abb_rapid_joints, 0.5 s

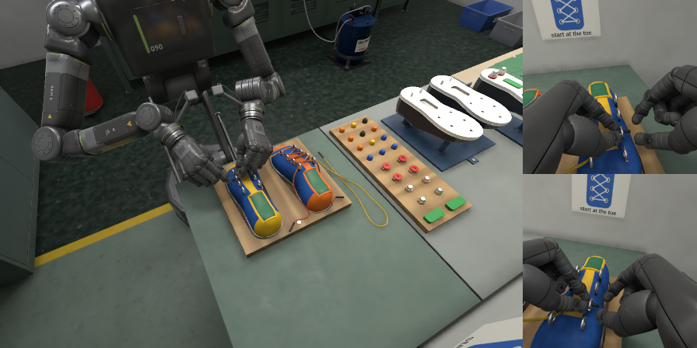R joints 49 32 -59 116 5 -61 88, 539 -16 92, 39 52 -76, 92 -14 38, 3, tips 15 34 125, 15 60 126, 7 43 74, -10 40 66, -22 39 60. L joints 29 14 -29 114 13 -62 55, 545 24 87, 33 -58 -74, -94 -14 -31, 0, tips 14 -39 125, 16 -54 126, 7 -44 66, -10 -42 58, -21 -41 52. Torso joints 238. Base. Camera 934 -85 604, -56 24 -80, 44 90 -4
T_ROB_R: MoveAbsJ [49.0,31.5,-58.8,116.0,5.0,-60.8,87.9], vmax, fine, tool0;
T_ROB_R: g_MoveTo 3.1;
T_ROB_R: Set_thumb [14.9,33.6,124.8];
T_ROB_R: Set_index [15.5,60.0,125.8];
T_ROB_R: Set_middle [6.5,43.2,73.9];
T_ROB_R: Set_ring [-9.6,40.3,66.0];
T_ROB_R: Set_little [-21.5,39.4,59.6];
T_ROB_L: MoveAbsJ [29.4,14.4,-29.0,113.9,12.7,-61.7,55.3], vmax, fine, tool0;
T_ROB_L: g_MoveTo 0.0;
T_ROB_L: Set_thumb [14.1,-38.8,125.1];
T_ROB_L: Set_index [16.2,-53.8,126.2];
T_ROB_L: Set_middle [6.6,-43.9,65.7];
T_ROB_L: Set_ring [-9.6,-41.7,58.0];
T_ROB_L: Set_little [-21.4,-41.2,52.4];
Set_torso [237.7];
Set_base [0.0,0.0,0.0];

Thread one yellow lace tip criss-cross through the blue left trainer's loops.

T_ROB_R: MoveAbsJ [54.3,30.8,-59.2,110.0,21.5,-59.4,84.6], vmax, fine, tool0;
T_ROB_R: g_MoveTo 3.0;
T_ROB_R: Set_thumb [14.9,33.7,124.8];
T_ROB_R: Set_index [15.4,59.9,125.8];
T_ROB_R: Set_middle [6.5,43.2,74.0];
T_ROB_R: Set_ring [-9.6,40.3,66.1];
T_ROB_R: Set_little [-21.4,39.4,59.6];
T_ROB_L: MoveAbsJ [29.3,14.3,-29.1,113.9,12.6,-61.7,55.3], vmax, fine, tool0;
T_ROB_L: Set_thumb [15.5,-48.3,122.3];
T_ROB_L: Set_index [17.5,-44.1,123.2];
T_ROB_L: Set_middle [6.5,-43.9,66.1];
T_ROB_L: Set_ring [-9.7,-41.8,57.7];
T_ROB_L: Set_little [-21.1,-41.3,52.3];
Set_base [0.0,0.2,0.0];
